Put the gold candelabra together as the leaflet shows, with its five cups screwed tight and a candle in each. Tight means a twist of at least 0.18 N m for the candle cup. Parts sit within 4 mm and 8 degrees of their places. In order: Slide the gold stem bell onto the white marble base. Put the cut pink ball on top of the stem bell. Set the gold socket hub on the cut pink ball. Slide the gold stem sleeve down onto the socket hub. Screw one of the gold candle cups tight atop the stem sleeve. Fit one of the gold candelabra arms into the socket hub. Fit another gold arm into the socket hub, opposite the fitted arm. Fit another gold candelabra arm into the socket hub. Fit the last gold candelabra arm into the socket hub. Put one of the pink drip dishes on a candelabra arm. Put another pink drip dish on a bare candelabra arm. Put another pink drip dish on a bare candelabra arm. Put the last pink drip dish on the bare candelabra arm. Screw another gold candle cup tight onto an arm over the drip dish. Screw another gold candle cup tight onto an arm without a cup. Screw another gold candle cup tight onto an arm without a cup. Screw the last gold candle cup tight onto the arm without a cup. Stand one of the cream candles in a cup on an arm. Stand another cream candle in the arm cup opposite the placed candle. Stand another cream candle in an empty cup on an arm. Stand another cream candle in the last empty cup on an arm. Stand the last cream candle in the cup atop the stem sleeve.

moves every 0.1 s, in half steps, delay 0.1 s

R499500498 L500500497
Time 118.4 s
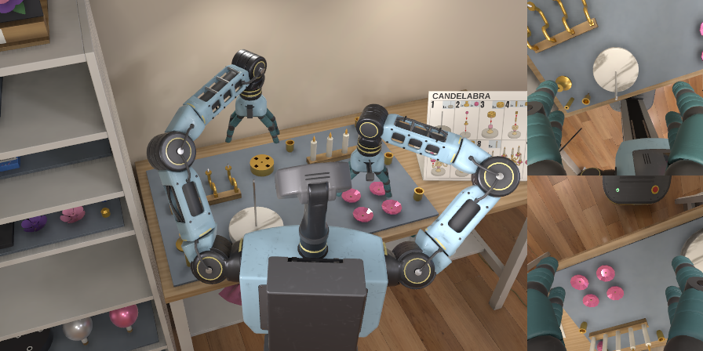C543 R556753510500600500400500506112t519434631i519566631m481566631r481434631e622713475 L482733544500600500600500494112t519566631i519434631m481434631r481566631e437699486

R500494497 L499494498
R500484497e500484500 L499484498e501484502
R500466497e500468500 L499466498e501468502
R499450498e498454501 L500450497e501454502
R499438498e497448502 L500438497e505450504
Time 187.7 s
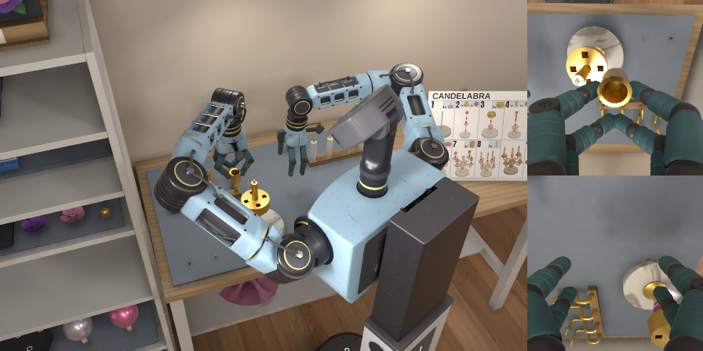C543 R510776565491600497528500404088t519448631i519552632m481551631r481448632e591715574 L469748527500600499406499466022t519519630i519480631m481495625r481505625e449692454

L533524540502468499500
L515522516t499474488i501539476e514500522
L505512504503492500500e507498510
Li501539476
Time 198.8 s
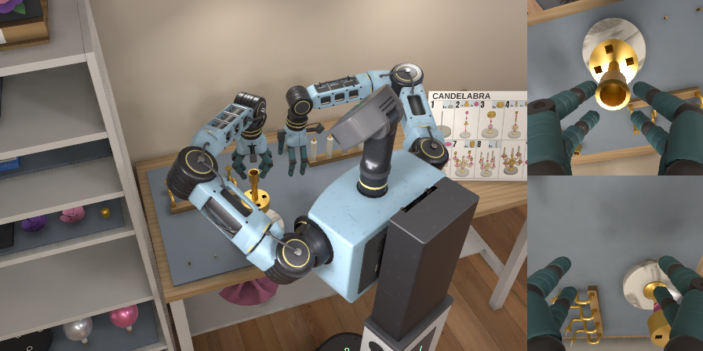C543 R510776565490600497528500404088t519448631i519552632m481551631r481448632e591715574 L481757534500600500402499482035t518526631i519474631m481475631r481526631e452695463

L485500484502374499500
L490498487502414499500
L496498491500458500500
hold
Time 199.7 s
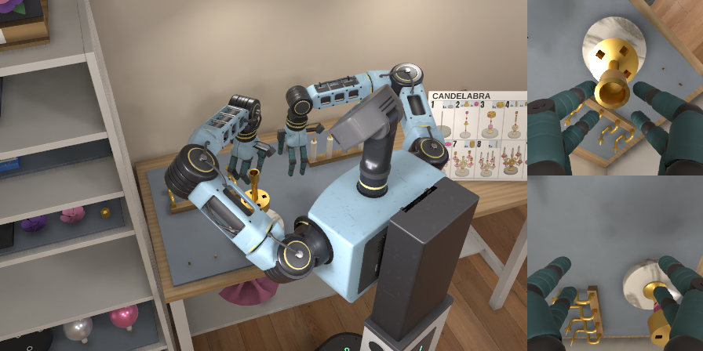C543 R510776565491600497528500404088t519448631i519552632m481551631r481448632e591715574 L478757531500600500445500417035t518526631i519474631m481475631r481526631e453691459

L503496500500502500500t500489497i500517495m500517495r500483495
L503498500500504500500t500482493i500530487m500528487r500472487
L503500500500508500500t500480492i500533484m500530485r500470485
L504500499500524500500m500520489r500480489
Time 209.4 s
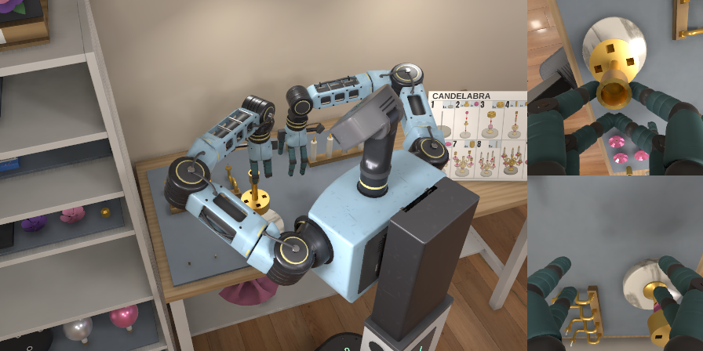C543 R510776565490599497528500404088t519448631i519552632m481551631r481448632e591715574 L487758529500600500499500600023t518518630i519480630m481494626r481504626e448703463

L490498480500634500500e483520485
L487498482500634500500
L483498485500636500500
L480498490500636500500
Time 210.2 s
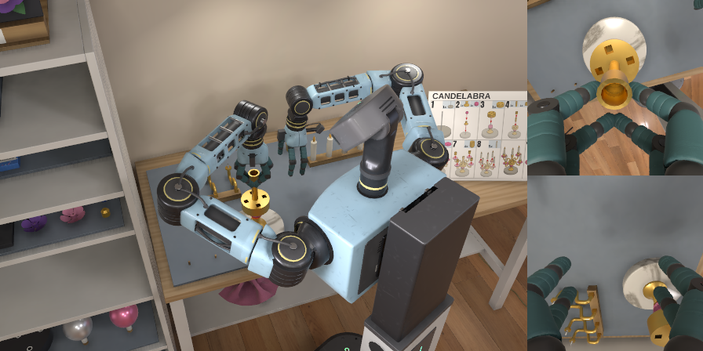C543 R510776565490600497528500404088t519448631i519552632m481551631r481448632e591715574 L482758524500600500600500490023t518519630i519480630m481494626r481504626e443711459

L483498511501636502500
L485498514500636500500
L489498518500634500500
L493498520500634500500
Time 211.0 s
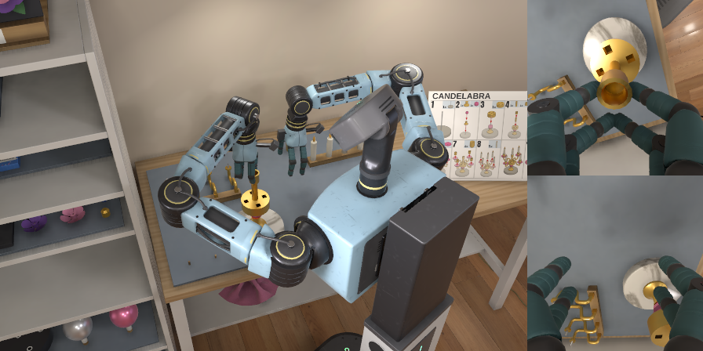C543 R510776565491600497528500404088t519448631i519552632m481551631r481448632e591715574 L477758530500600500481500402022t518519630i519480630m481494626r481504626e443716462

hold
hold
hold
L500498497499498498500t500481492i500531485m500519488r500481488
L500498497499494498500t500493498i500511497m500507497r500493497
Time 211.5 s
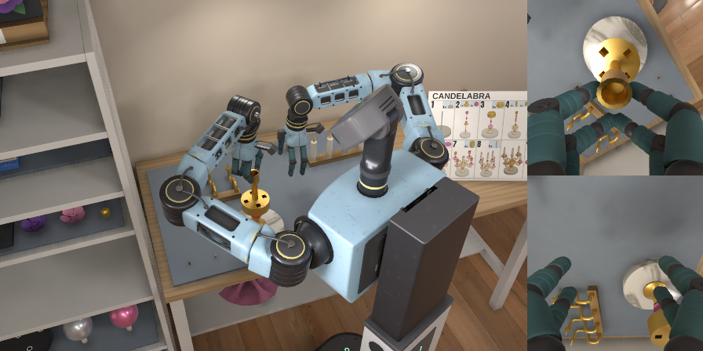C543 R510776565490600497528500404088t519448631i519552632m481551631r481448632e591714574 L477758531500600500462500407022t518519630i519480630m481494626r481504626e444716463

L500498497500490500500t500501500i500499500m500499500r500501500
L499498496500482500500t500503500i500497500m500497500r500503500
L500498493500470500500t500504500i500495500m500495500r500505500
L500498490500452500500t500506500i500494500m500488502r500514502
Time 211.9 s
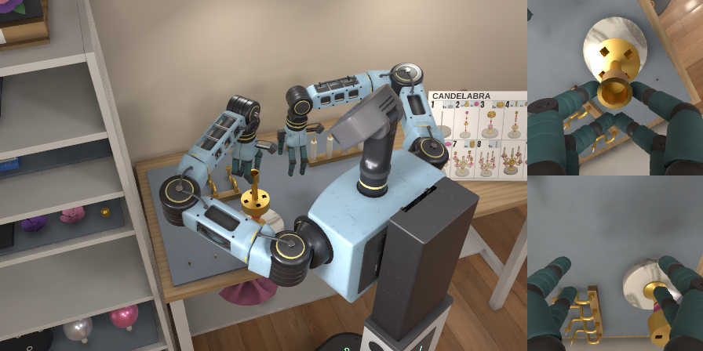C543 R510776565491600497528500404088t519448631i519552632m481551631r481448632e591714574 L477758531500600500468500405027t518521630i519478631m481492627r481506627e444716463

L501498484500424500500t500506500i500496500m500486503r500515503
L503498480500396500500t500501501i500499500m500488503r500514503
L506498478500380500500t500499501i500501500m500492502r500509502
L510498480499372498500m500495501e496484485
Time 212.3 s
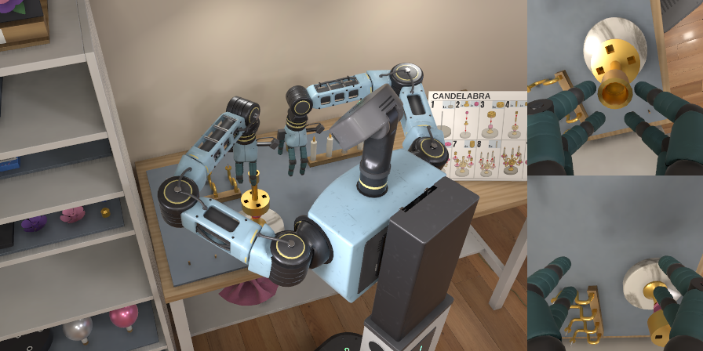C543 R510776565490600497528500404088t519448631i519552632m481551631r481448632e591714574 L477758529500600500510500400038t518527630i519473631m481480629r481520629e443715461

L514498482499372498500m500497501r500503501
L515498483499370498500
L518498487500372500500
L520498490500370500500
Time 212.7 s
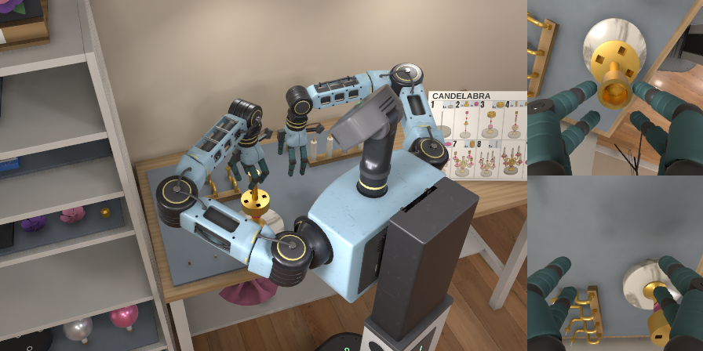C543 R510776565491600497528500404088t519448631i519552632m481551631r481448632e591715574 L479757526501600500578499437035t518525631i519474631m481475631r481525631e443712459

L522498496500372500500
L522498499499370498500
L520500503499370498500e512478509
L519498505500370500500
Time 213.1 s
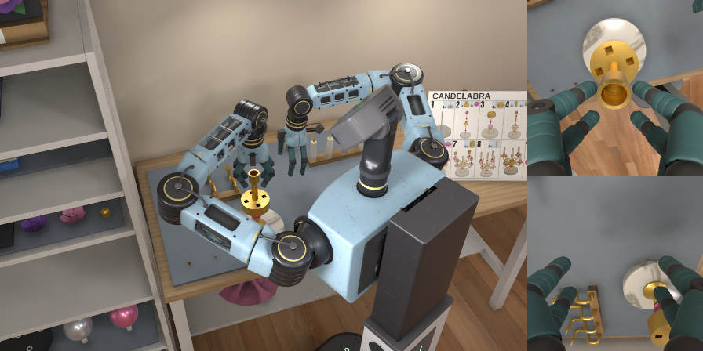C543 R510776565491600497528500404088t519448631i519552632m481551631r481448632e591715574 L483757525501600500599499512035t518525631i519474631m481475631r481525631e443710459

L517498509498372501500
L515498513500372500500
L512500516500372500500
L508498517500372500500
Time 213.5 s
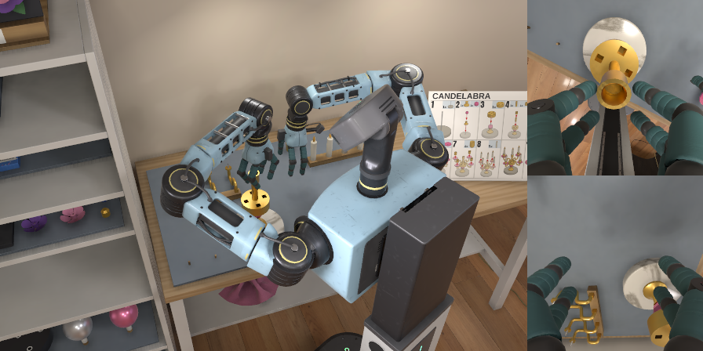C543 R510776565491600497528500404088t519448631i519552632m481551631r481448632e591715574 L486757527501600500561500580035t518525631i519474631m481475631r481525631e446706461

L503500518500370500500
L499498518500370500500e516478511
L493498518500370500500e516476508
L492498516500380500500
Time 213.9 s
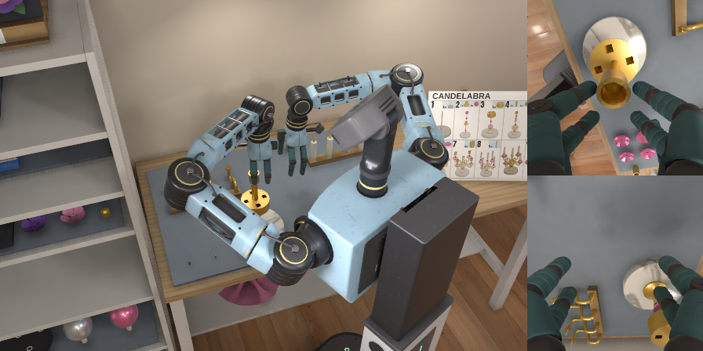C543 R510776565491600497528500404088t519448631i519552632m481551631r481448632e591715574 L486757530501600500485500599035t518525631i519474631m481475631r481525631e448703464

L494500509500416500500
L497500502500458500500
hold
hold
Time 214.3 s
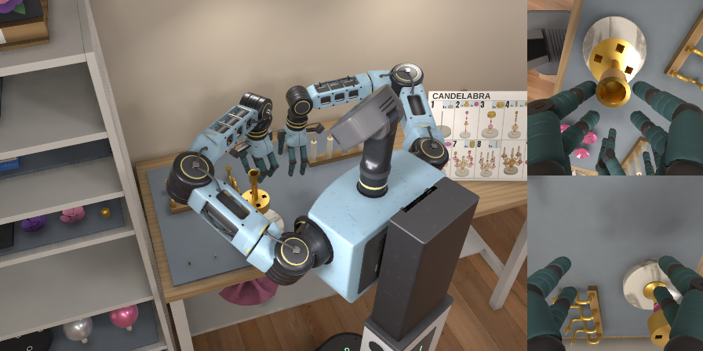C543 R510776565491600497528500404088t519448631i519552632m481551631r481448632e591715574 L485757533501600500434500575035t518525631i519474631m481475631r481525631e450700464

hold
Lt500489500i500511500m500510500r500489500
L501498494501504502500t500493498i500510498m500510498r500490498
L501500494t500496500i500503500m500504500r500497500
L501500494501508502500i500498500m500504500r500496500
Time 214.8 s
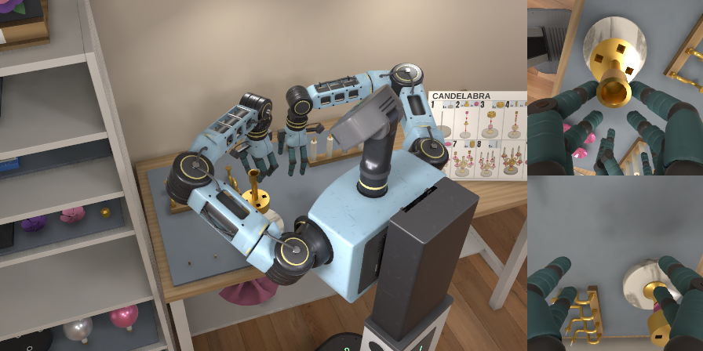C543 R510776565490600497528500404088t519448631i519552632m481551631r481448632e591715574 L485757533500600500434500575026t518520631i519478631m481481631r481519631e450700464

L502500493500522500500t500491497i500513496m500510497r500490497
L504500492500544500500t500480492i500528488m500525488r500474488
L508500487500572500500t500472486i500540477m500535478r500465478
L507500482500596500500m500527482r500473482
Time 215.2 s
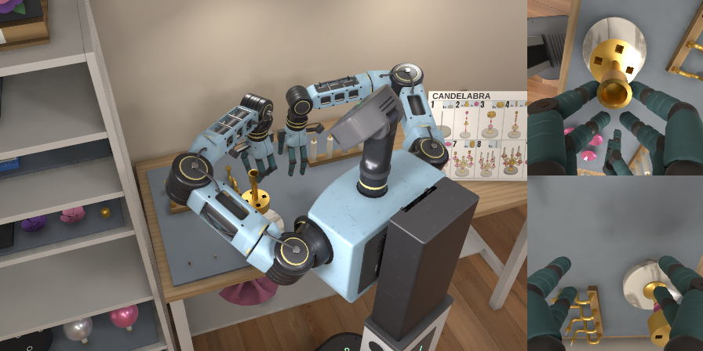C543 R510776565490600497528500404088t519448631i519552632m481551631r481448632e591715574 L486758532500600500444500583024t518519631i519479631m481491628r481509628e450700464

L506500478500612500500t500473487i500540477m500524484
L503500478500618500500
L499498478500618500500e488514491
L496500478500614500500
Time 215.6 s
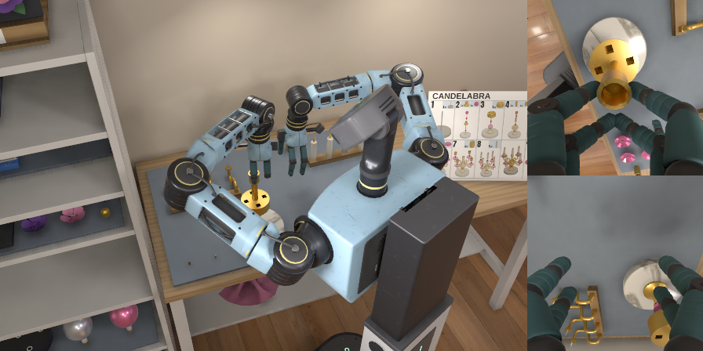C543 R510776565490600497528500404088t519448631i519552632m481551631r481448632e591715574 L487758529500600500505500600022t518518630i519480631m481495626r481505626e448704463

L494500482500600500500
L493500485500582500500
L493498488500570500500
L493498488500564500500
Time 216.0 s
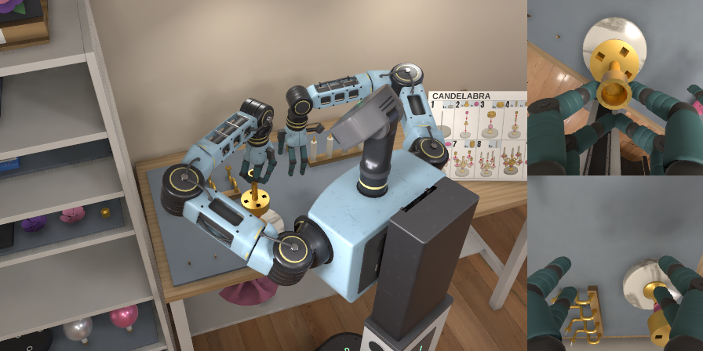C543 R510776565490599497528500404088t519448631i519552632m481551631r481448632e591715574 L486758526500600500564500577022t518518630i519480631m481495626r481505626e445706461

L493500490500564500500
L493500490500560500500
L494498492501542502500
hold
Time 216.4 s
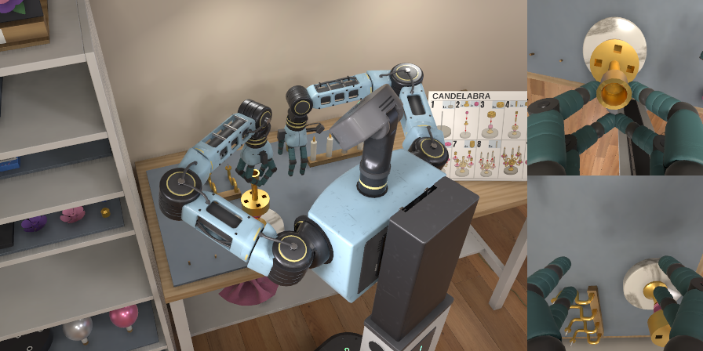C543 R510776565490600497528500404088t519448631i519552632m481551631r481448632e591715574 L484758525500600500589500546022t519518630i519480631m481495626r481505626e444708460

L499498496500506500500
hold
hold
L496500495500532500500
